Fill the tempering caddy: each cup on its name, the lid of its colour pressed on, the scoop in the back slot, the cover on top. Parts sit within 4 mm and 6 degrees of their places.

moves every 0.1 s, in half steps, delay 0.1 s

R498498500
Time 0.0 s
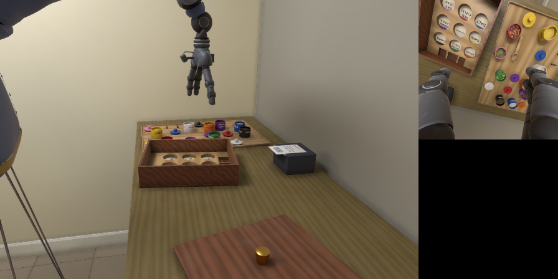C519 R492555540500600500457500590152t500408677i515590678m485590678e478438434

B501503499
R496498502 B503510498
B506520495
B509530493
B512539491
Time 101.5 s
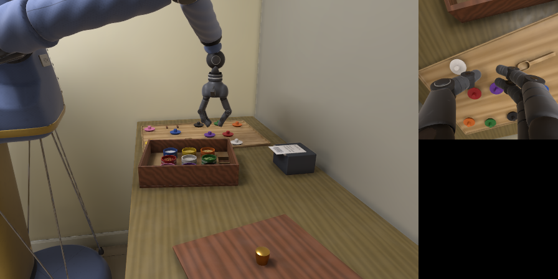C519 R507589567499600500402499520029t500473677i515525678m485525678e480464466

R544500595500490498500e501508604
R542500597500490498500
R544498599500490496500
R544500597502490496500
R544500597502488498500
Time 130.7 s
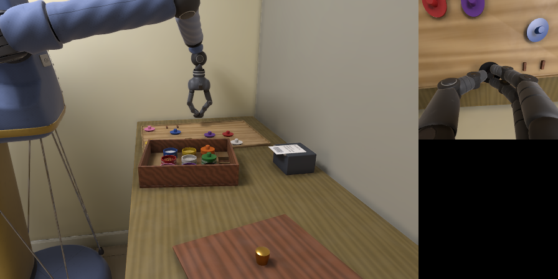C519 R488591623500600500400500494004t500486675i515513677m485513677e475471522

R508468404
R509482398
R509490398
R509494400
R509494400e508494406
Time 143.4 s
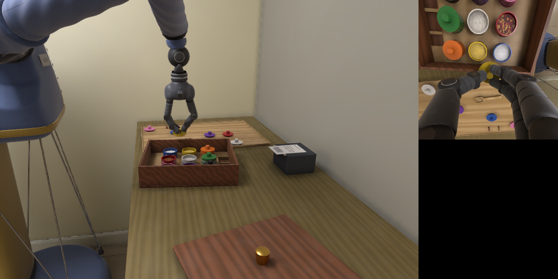C519 R474583524500600501400500494003t500486676i515511677m485512677e468461424

R538514466
R524518478
R511514489
R500506498
R496502502
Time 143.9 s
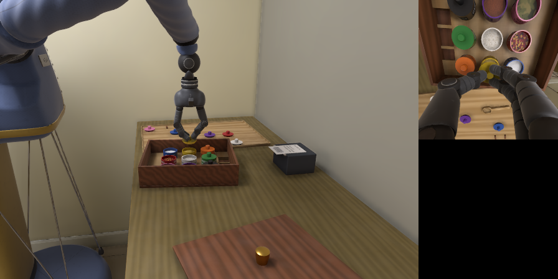C519 R482588516500600501400500494003t500486676i515511677m485512677e466464416

hold
hold
R498496502
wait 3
R496514502
R496530502
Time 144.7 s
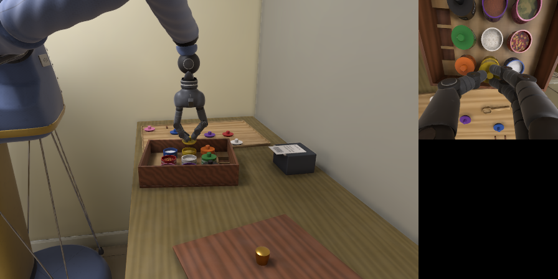C519 R482588517500600501400500494003t500486676i515511677m485512677e466464416

R498538502
R498534502
R496530502e506518502
R498526502e506514504
R498528502
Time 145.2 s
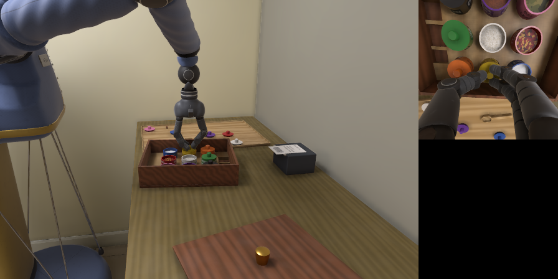C519 R482597517500600500400500494003t500486675i515511677m485512677e468470418

R498536500
R498538500
R498534500
R498520500
R498508500
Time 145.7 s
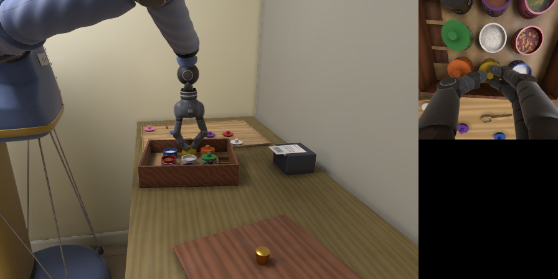C519 R482597517501600500400501494003t500486675i515512676m485513676e469470418

R496504500
hold
hold
R496504502
Rt500501499i500500499m500500499
Rt500493501i500508501m500507501
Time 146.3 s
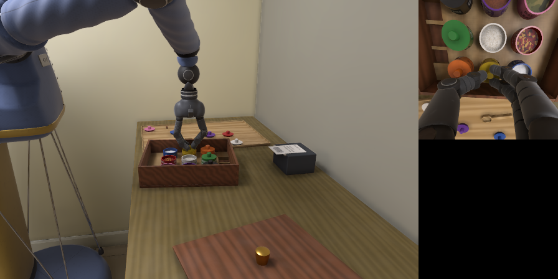C519 R482597517501600500400501494003t500486675i515512677m485512677e468470418

R498500502t500487501i500513501m500512501
R496486502t500486502i500514502m500513502
R500470504t500487501i500513501m500512501
R519452521t500495500i500505500m500505500e499474514
R541446543t500499500i500501500m500501500e507468539
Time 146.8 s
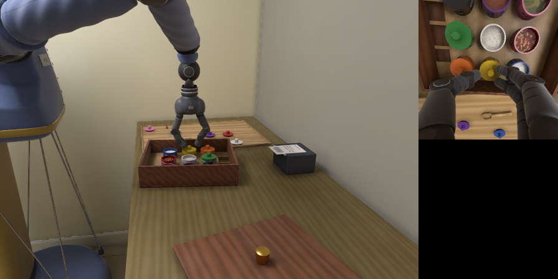C519 R483593517500600501400500494032t500472676i515527678m485526678e468469418

R558464562t500502500e520482561
R569486571i500499500m500499500e527494574
R575498575i500499500
R575502575
R573506573
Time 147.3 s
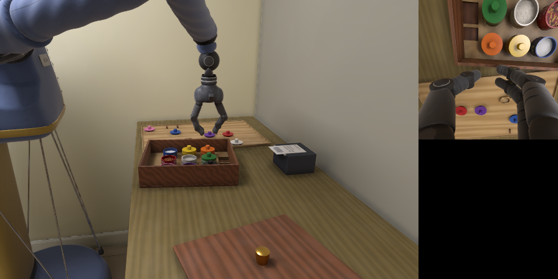C519 R501587535499600500400499494031t500473676i515526678m485526678e473463435

R573506573e524514586
R573508575500502498500e522514590
R571512573e518514589
R566516566e517524583
R556520556e513528573
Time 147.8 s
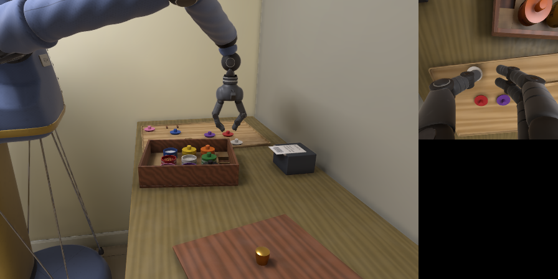C519 R522590555499600500400499495030t500473676i515526678m485526678e480466460

R541524541
R524524526
R509518513
R502510504
hold
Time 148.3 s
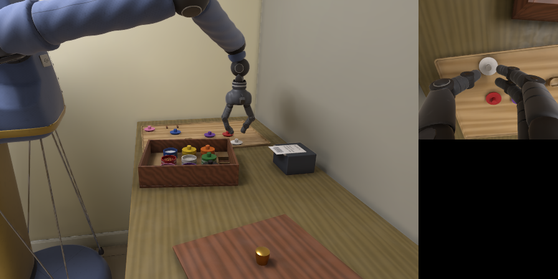C519 R531597564499600500400499495030t500473676i515526678m485526678e482471473

R498498500
hold
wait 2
R498508500t500508500i500492500m500492500
R500520498t500511500i500488500m500488500
R500532498t500511500i500489500m500488500
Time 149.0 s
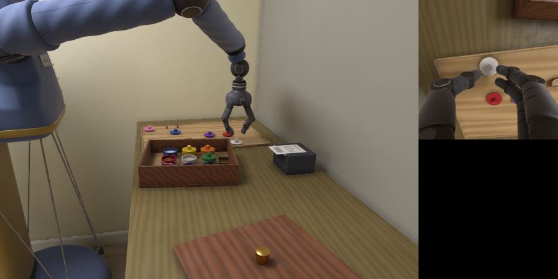C519 R531598564500600500400500495027t500474676i515524678m485525678e482472473

R498538500t500503499i500497499m500497499
R498532500t500502500i500497500m500497500
R498520500t500502499i500498499m500498499
R496508502t500505499i500495499m500495499
Rt500499500i500500501m500499500
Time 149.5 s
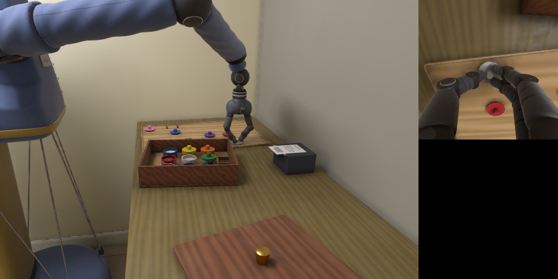C519 R531606563500600500400500495008t500484676i515514678m485515678e483478474

Rt500502500i500499500m500499500
R498504500t500504499i500497499m500497499
Rt500506498i500496499m500496499
R498502500
R496492500t500506498i500495499
R496478500i500495498m500496499
R498462502
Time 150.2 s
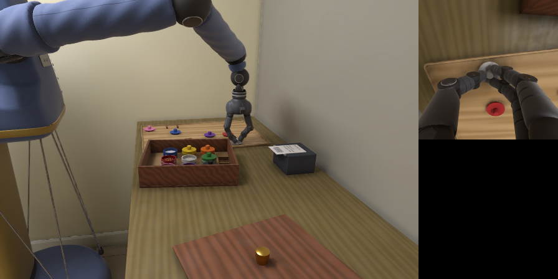C519 R531606563500600500400500495004t500486676i515513678m485512677e483478474

R498454502e496476502
R496468502
R496486502
hold
hold
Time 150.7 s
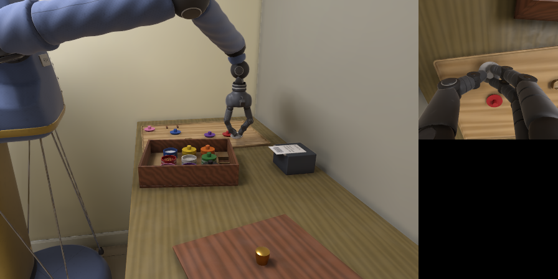C519 R531599563500600500400500495004t500486676i515512677m485512678e482473473

R496482498
R490464493
R476446474
R461438451
R448448432
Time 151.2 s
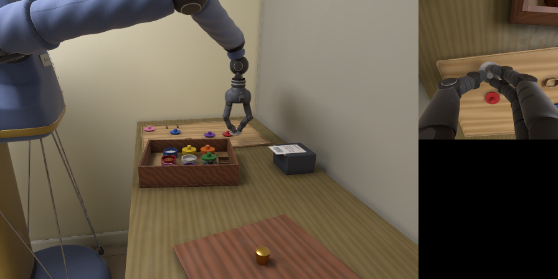C519 R529592560500600500400500495004t500486676i515512677m485512678e481469468

R439466422e482476413
R435480418e480486410
R435486418e478494408
R433492415e474496408
R433492415
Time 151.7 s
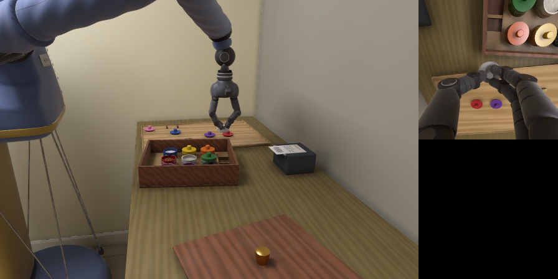C519 R513584539501600501400501495004t500486676i515512677m485512678e475462443

R433494415
R435494418
R433496417e464506413
R435496420e460506415
R441502426e461512421
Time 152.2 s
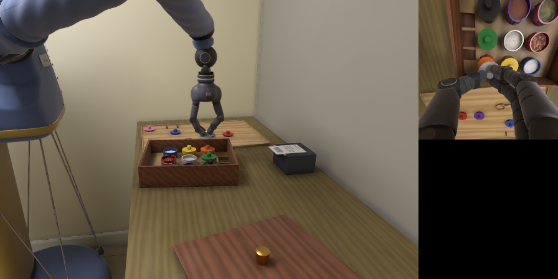C519 R497583518501600501400501495004t500486676i515512677m485512678e465462417

R446510434e465518430
R461514451
R474518470
R487516487
R494510498
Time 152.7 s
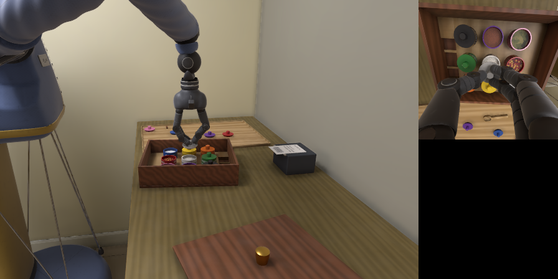C519 R483586499500600501400501495004t500486676i515512677m485512678e457466400

hold
hold
hold
hold
hold
R498514500
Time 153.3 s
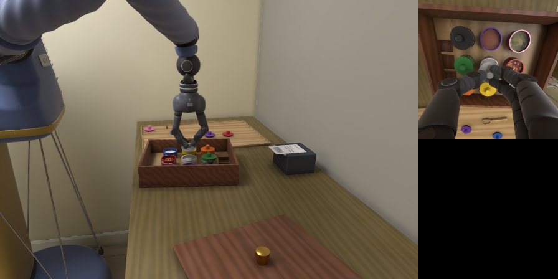C519 R482588499500600500400500495004t500486676i515512677m485512678e457467400

R498532500
R498538500
R498534500
R498530500e504514498
R498526502
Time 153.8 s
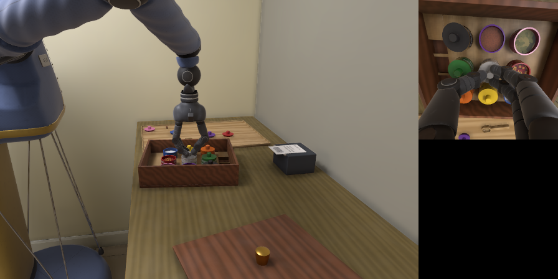C519 R483597498500600500400500495003t500486676i515512677m485512677e459471401

R498528502
R498536500
R498538500
R498534500
R498520500
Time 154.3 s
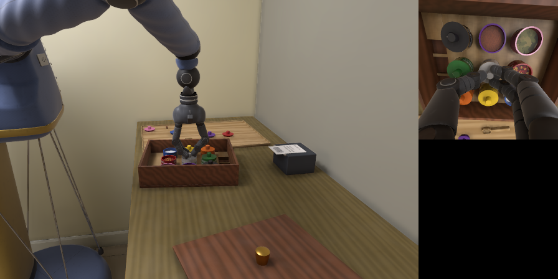C519 R483597499501600500400501495004t500486675i515513676m485512676e459472401

R496506500
R496504500
hold
R496504502
hold
Ri500495499m500496499
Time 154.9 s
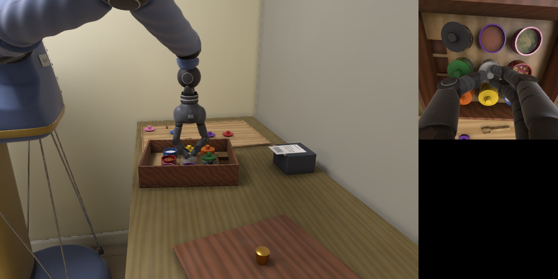C519 R483597498500600500400500495003t500486675i515513677m485512677e459472401

Rt500501500i500499500m500500499
R496502502t500493501i500507501m500508501
Rt500487501i500512501m500513501
R498500502t500486501i500513501m500513501
R498486502t500486502i500513502m500513502
R498470506t500492501i500511501m500510501
